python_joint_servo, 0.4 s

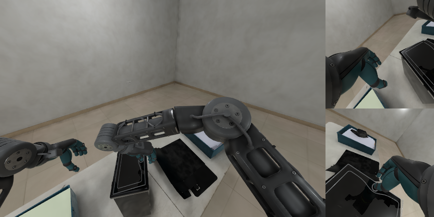R joints 118 14 -124 82 110 -107 164, 539 -157 357, 3 -4 -100, -33 -94 3, 21, tips 15 29 125, 21 65 126, 4 64 125, -13 66 121. L joints 68 23 -42 88 53 -89 27, 635 79 420, -5 -14 -99, -94 34 0, 57, tips 15 -11 124, 21 -83 125, 4 -83 125, -12 -84 122. Torso joints 379. Base. Head -34 32. Camera 234 -50 826, 70 -48 -53, -56 -83 0
right.servo_j([2.064, 0.244, -2.170, 1.427, 1.913, -1.865, 2.860])
right.gripper.move(0.021)
right.move_thumb(0.015, 0.029, 0.125)
right.move_index(0.021, 0.065, 0.126)
right.move_middle(0.004, 0.064, 0.125)
right.move_ring(-0.013, 0.066, 0.121)
left.servo_j([1.182, 0.394, -0.725, 1.533, 0.928, -1.552, 0.472])
left.gripper.move(0.057)
left.move_thumb(0.015, -0.011, 0.124)
left.move_index(0.021, -0.083, 0.125)
left.move_middle(0.004, -0.083, 0.125)
left.move_ring(-0.012, -0.084, 0.122)
torso.move(0.379)
base.move(0.000, 0.000, 0.000)
head.move(-0.596, 0.559)

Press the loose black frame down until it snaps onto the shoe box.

right.servo_j([2.088, 0.238, -2.180, 1.424, 1.931, -1.867, 2.844])
right.gripper.move(0.023)
right.move_thumb(0.015, 0.026, 0.125)
right.move_index(0.021, 0.067, 0.126)
right.move_middle(0.004, 0.067, 0.125)
right.move_ring(-0.013, 0.068, 0.121)
left.move_thumb(0.015, -0.010, 0.124)
left.move_index(0.021, -0.082, 0.126)
left.move_ring(-0.012, -0.083, 0.122)
